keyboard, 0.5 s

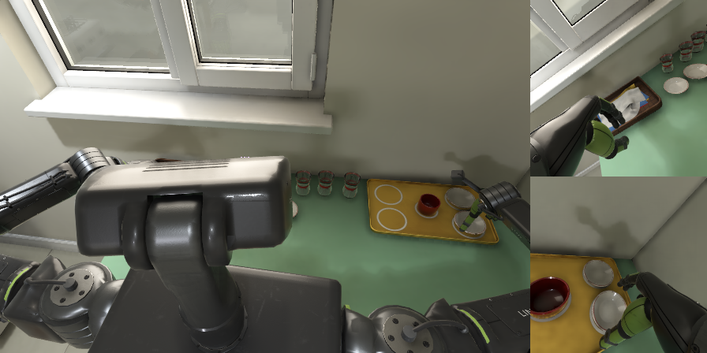R 557 769 564, -6 99 8, 78 -1 62, 94, tips 15 -8 124, 24 102 125, 6 102 125, -10 40 66, -21 39 60. L -318 639 581, 12 99 -1, -23 2 -97, 21, tips 15 -29 124, 23 -65 126, 7 -65 125, -10 -40 66, -21 -39 60. Base. Camera 819, -3 71 70, 100 5 0

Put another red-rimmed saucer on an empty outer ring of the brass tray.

R> a62 r27 s9 L> x1
